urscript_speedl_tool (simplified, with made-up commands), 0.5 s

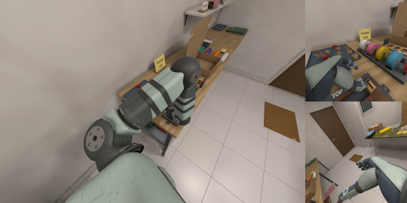R 455 236 16, 9 33 94, 95 24 -18, 81, tips 13 -10 103, 18 89 104, 3 90 105, -11 90 102. L 142 559 439, 56 68 48, 65 -1 -76, 25, tips 12 -13 105, 13 -65 105, 5 -36 61, -8 -34 55. Base. Head 49 51. Camera 621, 0 78 62, 100 0 0

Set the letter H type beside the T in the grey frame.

right: speedl(in_tool([0.000, -0.002, 0.001, 0.00, 0.00, 0.00]), a=5)
right: rq_move(0)
right: set_thumb([0.000, 0.000, 0.000])
right: set_index([0.000, 0.000, 0.000])
right: set_middle([0.000, 0.000, 0.000])
right: set_ring([0.000, 0.000, 0.000])
left: speedl(in_tool([-0.066, -0.078, -0.065, -0.45, -0.15, 0.44]), a=5)
left: rq_move(175)
left: set_thumb([0.000, 0.000, 0.000])
left: set_index([0.000, 0.000, 0.000])
left: set_middle([0.000, 0.000, 0.002])
left: set_ring([0.000, 0.000, 0.000])
set_base([0.000, 0.000, 0.000])
set_head([0.00, 0.00])
